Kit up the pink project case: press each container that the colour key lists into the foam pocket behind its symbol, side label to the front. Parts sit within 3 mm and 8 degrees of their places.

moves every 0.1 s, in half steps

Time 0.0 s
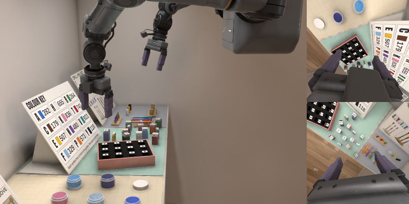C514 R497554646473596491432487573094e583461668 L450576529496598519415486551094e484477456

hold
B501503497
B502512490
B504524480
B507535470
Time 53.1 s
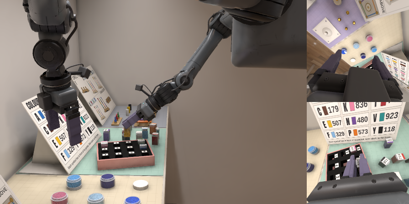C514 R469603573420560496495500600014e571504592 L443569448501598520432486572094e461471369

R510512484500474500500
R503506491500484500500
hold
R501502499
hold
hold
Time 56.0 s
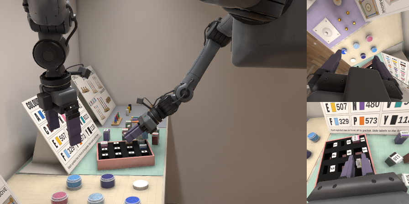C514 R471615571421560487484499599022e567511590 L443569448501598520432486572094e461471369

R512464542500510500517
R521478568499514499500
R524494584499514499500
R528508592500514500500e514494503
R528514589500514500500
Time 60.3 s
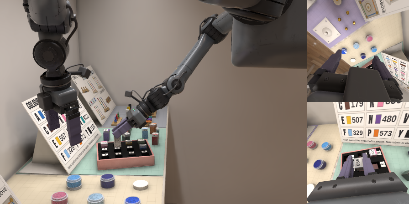C514 R461605554422561486483500599029e561509589 L443569448501598520432486572094e461471369

R499532499
R500528500
R501532501
R500538500
R500534500
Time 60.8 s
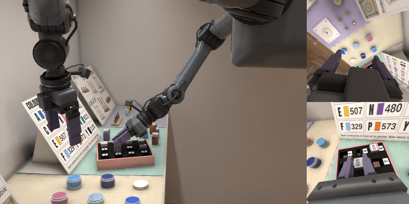C514 R460614554422560486483500599029e558515586 L443569448501598520432486572094e461471369

R500524500
R500512500
hold
hold
R501504501501500499510
R501502501501500499508
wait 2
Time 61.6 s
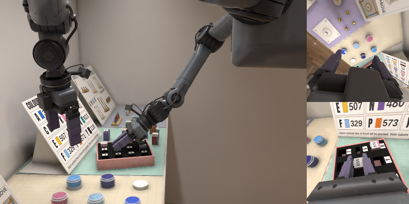C514 R460618554422561486483500598031e557517585 L443569448501598520432486572094e461471369

hold
hold
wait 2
R500484500
R500468503500496500500
R502460521500488500500
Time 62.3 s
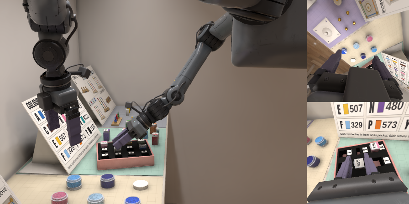C514 R461616554422561486482499598037e558514586 L443569448501598520432486572094e461471369

R506464542499480499500
R510478568499476501500
R510492588499476501500e506480508
R511500595500474500500
R510500596500474500500
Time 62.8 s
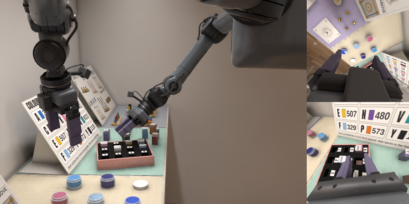C514 R463610571426560471463500593037e561508590 L443569448501598520432486572094e461471369

R513510593500476500500
R511518589500476500500
R508518572500478500500
R506514551500482500500
R506508525500490500500
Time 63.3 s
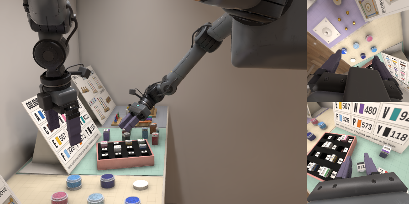C514 R465613594434560455443500582037e554518584 L443569448501598520432486572094e461471369

hold
hold
hold
R500516500
R500530500
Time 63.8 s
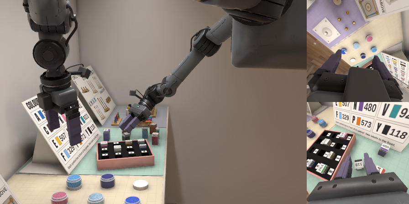C514 R466616597436561453441500581037e553520582 L443569448501598520432486572094e461471369

R500528497
R499518501500500500484
R500510503
hold
R500502500
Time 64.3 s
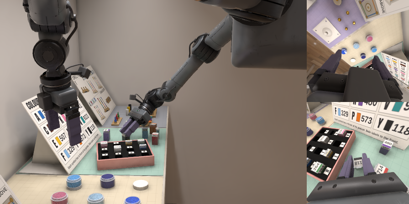C514 R466620596436560453441500581027e551526579 L443569448501598520432486572094e461471369

hold
hold
R500500500500500500492
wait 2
R497480500500506500500
R497458500500512500500
R496440499500522500500
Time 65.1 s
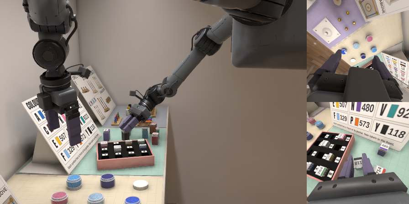C514 R465614597433560458447500585027e554519583 L443569448501598520432486572094e461471369

R493434490500530500500
R493442485500534500500
R493458482500534500500
R493478482499536501500
R491492483499536501500
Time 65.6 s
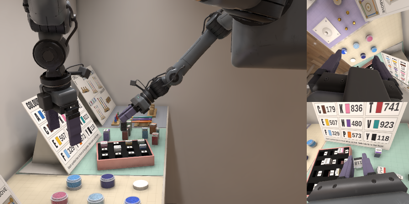C514 R463602592422560482478500598027e567504592 L443569448501598520432486572094e461471369

R491500483500536500500
R493500485500538500500e500498500
R493500485500538500500
R493500485500538500500
R496500485500538500500
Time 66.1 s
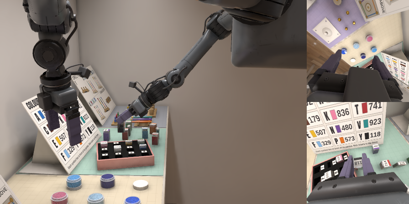C514 R461602588421560511514500599027e567504592 L443569448501598520432486572094e461471369

R494500486500538500500
R496500487500538500500
R496500485500536500500
R497500483500536500500
R497500483500538500500
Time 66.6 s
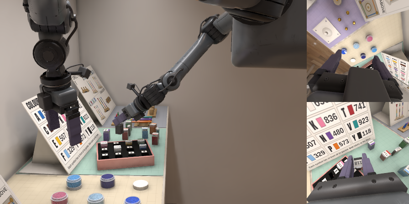C514 R460602584430560538548501588027e562508590 L443569448501598520432486572094e461471369

R496500485500538500500
R498500484501538499500
R498500484501538499500
R498500484500538500500
R500500483500538500500
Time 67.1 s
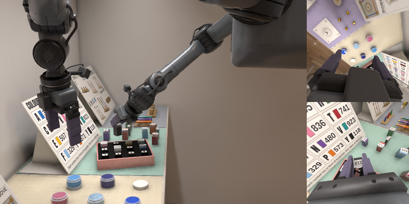C514 R460602580446560559574500567027e554517584 L443569448501598520432486572094e461471369

R500500480500536500500
R500500480500538500500
R500500483500538500500
R501506482500538500500
R500510480500536500500
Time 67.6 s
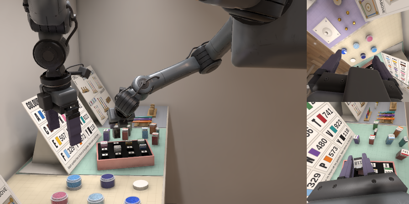C514 R460603574471561574593500536027e550536571 L443569448501598520432486572094e461471369

R500512483501532499500
R501510490501526499500
R503508494500516500500
hold
hold
hold
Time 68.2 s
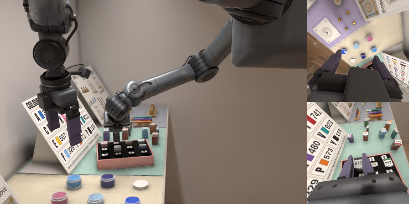C514 R460605572487560579599500517027e545542562 L443569448501598520432486572094e461471369

R497512500
R499526501501500501500
R499530501
R500528500
R500532500
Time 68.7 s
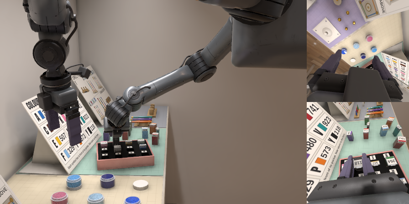C514 R460610572486560579599500517027e543542561 L443569448501598520432486572094e461471369

R500542500
R500534500
R500524500
R500514500
hold
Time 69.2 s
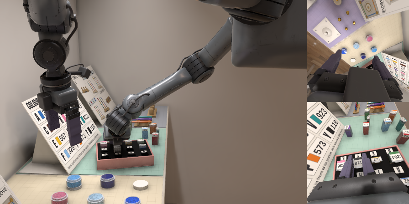C514 R460618572486560579599500517027e541543558 L443569448501598520432486572094e461471369

hold
R500502500500500500510
R500502500499500499508
hold
hold
hold
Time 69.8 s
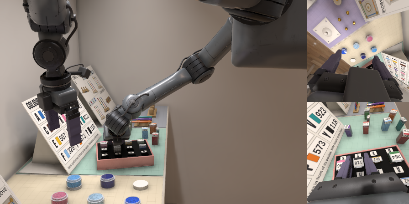C514 R460619572487560579599500517037e541543558 L443569448501598520432486572094e461471369

hold
hold
hold
R501484504
R503468511500504500500
R508460541501510501500
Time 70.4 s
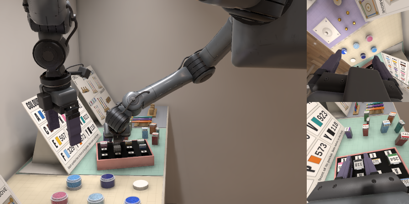C514 R460615573488560579599500516035e542543559 L443569448501598520432486572094e461471369

R511462566500514500496
R515476587500516500500
R516492593500516500491
R516498593500514500500
R514500592500514500500
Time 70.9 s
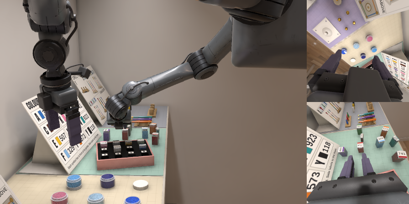C514 R464610596499560580600500502026e545540565 L443569448501598520432486572094e461471369

R517500595500516500500
R516502593500516500500
R516510593500516500500
R515516587500514500500
R511518569501512501500
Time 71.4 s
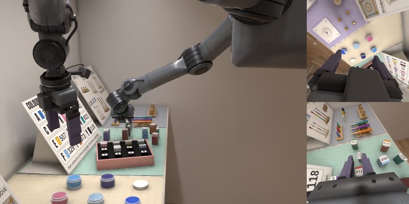C514 R469612622511560579599500486026e540536565 L443569448501598520432486572094e461471369

R508516547501510501500
R503508523
R500502506
R500500500500500500500
hold
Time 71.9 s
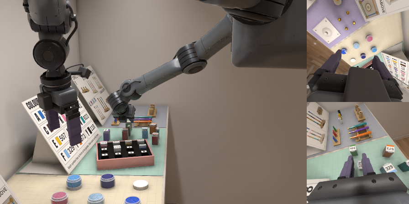C514 R470614629515560579598500482026e535535562 L443569448501598520432486572094e461471369

R499502499
R499514499
R500528497
R500528497
R500520500500500500484
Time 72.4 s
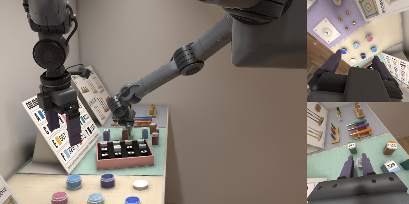C514 R470618629515560579598500482026e531535558 L443569448501598520432486572094e461471369

R499510501
R500504500
hold
hold
hold
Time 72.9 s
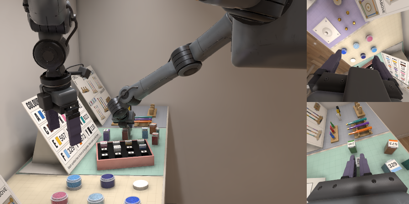C514 R469620629515560579598500482015e529535555 L443569448501598520432486572094e461471369

hold
hold
R500500500500500500490
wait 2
R500480500
R499460499499496501500
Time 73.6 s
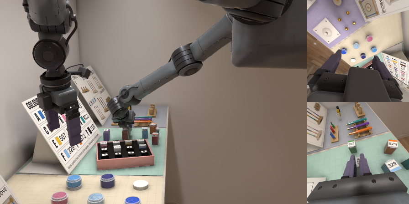C514 R469618628515560579598500482014e531535558 L443569448501598520432486572094e461471369

R500444494500486500500
R500436483500478500500
R500438469499472499500
R501448456500466500500
R501466448500464500500
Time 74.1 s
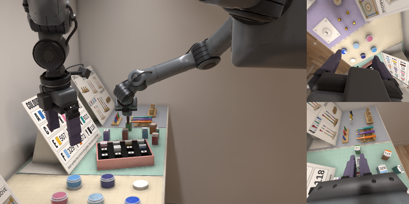C514 R469602622496560580600501504014e552532575 L443569448501598520432486572094e461471369

R502486443500464500500
R499498443500464500500
R501502445500464500500
R501500442500462500500
R501500442500462500500
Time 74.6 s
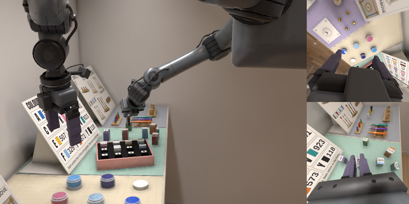C514 R469601607472560575594500535014e563524584 L443569448501598520432486572094e461471369

R502502443499464499500
R502502443499464499500
R502500441500464500500
R503500439500464500500
R502500441500464500500
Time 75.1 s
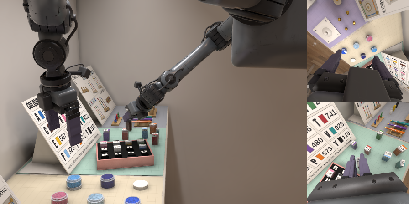C514 R470601589446561558573500568014e567515588 L443569448501598520432486572094e461471369

R503500442500464500500
R503500439499464501500
R503500439499462501500
R503500439501462501500
R503500439501464501500
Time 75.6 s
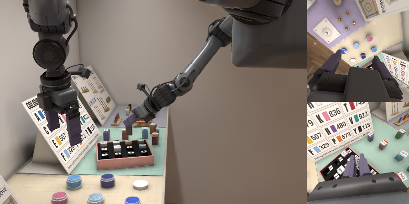C514 R471601574430560538548500588014e570511590 L443569448501598520432486572094e461471369

R506500439500464500500
R506500439499464499500e504488504
R506500439500464500500
R505500438500464500500
R508506438500464500500
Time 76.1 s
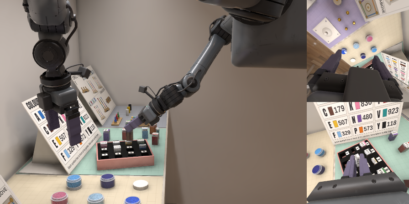C514 R473601555421560509512500599014e571510591 L443569448501598520432486572094e461471369

R509514439500464500500
R508520446497466500500
R505518460497472500500
R504512476500482500500
R503506491500492500500
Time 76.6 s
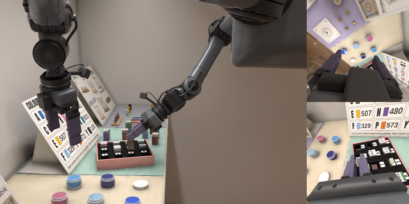C514 R475604542421560487485500599014e570511590 L443569448501598520432486572094e461471369

R501502499
hold
hold
R501508501
R503516503501500499500
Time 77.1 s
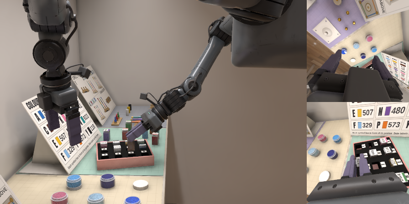C514 R475606542421560486483500599014e570511590 L443569448501598520432486572094e461471369

R501518501
R500518500
R500522500
R500526500
R500532500
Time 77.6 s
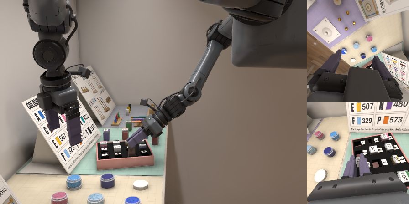C514 R475611542422561486483500598014e568514589 L443569448501598520432486572094e461471369

R500536500e480520489
R500534500
R500526500
R500514500
hold
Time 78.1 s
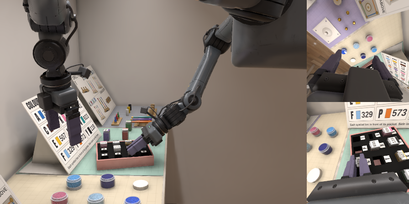C514 R475618542421560486483500598014e565518587 L443569448501598520432486572094e461471369

hold
R500504500500500500510
R500502500500500500508
hold
R500500500
hold
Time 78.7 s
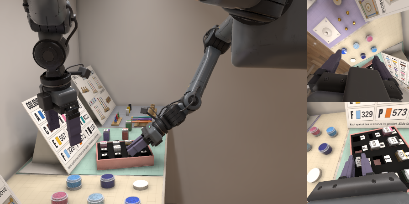C514 R475619542421560486483500598022e564519586 L443569448501598520432486572094e461471369

hold
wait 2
R500484500
R501466504500502500500
R505456527500510500500
R511458549500516500504
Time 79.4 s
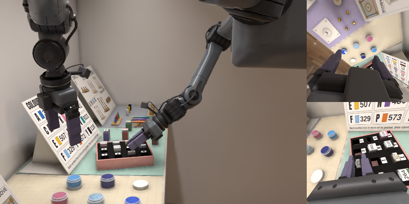C514 R476612544421560489486500599022e568515589 L443569448501598520432486572094e461471369

R515472573500520500500
R518488593500522500512
R521498602500522500500e530476509
R523502600500522500505
R521500599500522500500
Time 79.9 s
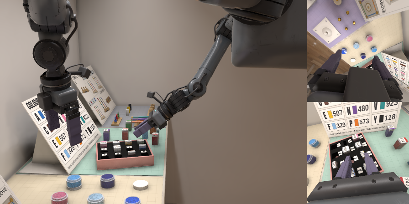C514 R481609569420560505506500600039e578508592 L443569448501598520432486572094e461471369

R524502599500522500500
R523500600500522500500
R521500599500522500500
R521500599501522499500
R523500600501522499500
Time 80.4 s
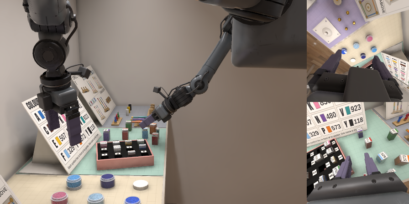C514 R487609597424561522527500596039e584505593 L443569448501598520432486572094e461471369

R524500599500522500500
R526502600500522500500
R526512600500522500500e492502500
R521520596500522500500
R515520573500520500500
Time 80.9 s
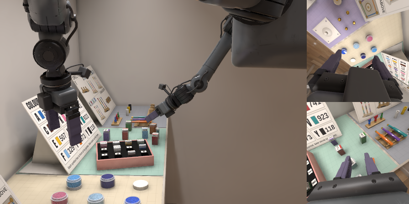C514 R493610623429561536545500589039e584505592 L443569448501598520432486572094e461471369

R513520549501516499500
R506512525
R502504507
hold
R501500499
hold
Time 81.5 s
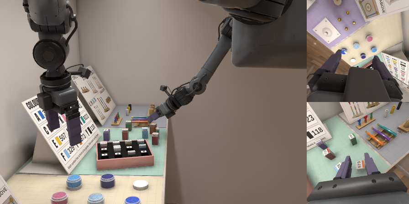C514 R496614632433561542553500585039e582507592 L443569448501598520432486572094e461471369

hold
R500516500
R500528500
R499528499
R500520500499502501484
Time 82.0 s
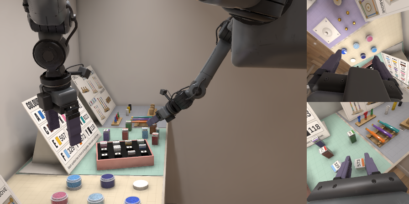C514 R495619632433561542553500585039e579511591 L443569448501598520432486572094e461471369

R501510501
R500504500500500500500
hold
hold
hold
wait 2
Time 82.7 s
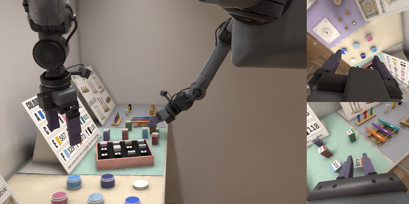C514 R496620632433561542553500584029e579512591 L443569448501598520432486572094e461471369

R500480500500500500490
R499456496500498500500
R491434480500490500500
R484426456500484500500
R474434433500482500500
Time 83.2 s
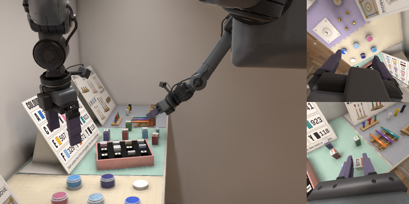C514 R494607627430561538548500588029e586503593 L443569448501598520432486572094e461471369

R468452416500480500500
R465474410500480500500
R465492410500480500500e484500502
R465500407499480501500
R466500409499480501500
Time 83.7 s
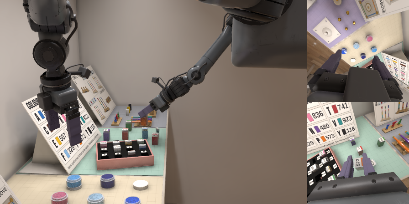C514 R484600602424561524531500595029e587500593 L443569448501598520432486572094e461471369

R468502410500480500500
R466500409500480500500
R466500409500480500500
R468500410500480500500
R469500409500480500500e462512496
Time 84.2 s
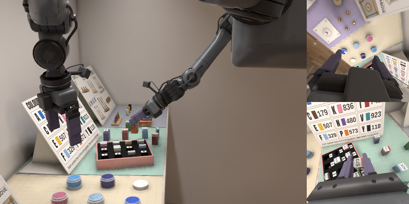C514 R476600579421561511514500599029e580504593 L443569448501598520432486572094e461471369

R468500410500480500500
R466500409500480500500
R468504410500480500500
R468510410499480501500
R470518413499482501500
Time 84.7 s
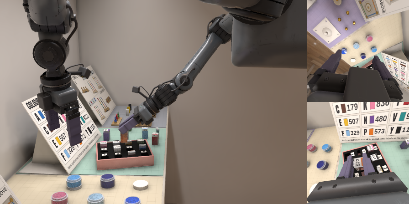C514 R466601551420560494492500600029e568509590 L443569448501598520432486572094e461471369

R478520431500484500500e453520485
R485516452500486500500
R491508478
hold
hold
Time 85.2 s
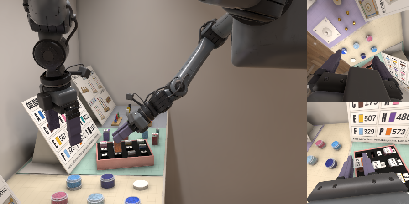C514 R462605540421560486483500599029e561513588 L443569448501598520432486572094e461471369

hold
R500516500
R501530501501502499500
R501532499
R500530500
